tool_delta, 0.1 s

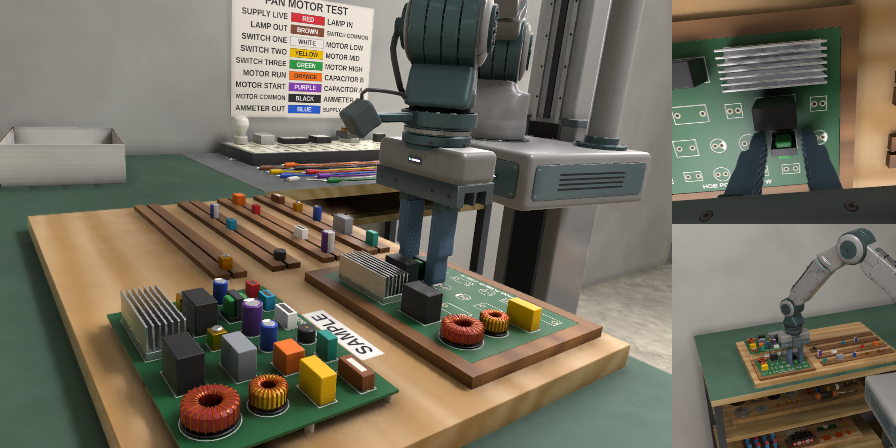R 96 172 492, 0 100 1, -56 -1 83, 29. Camera 216, 2 26 96, 100 -6 0

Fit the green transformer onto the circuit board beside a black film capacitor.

R500500498500500500505
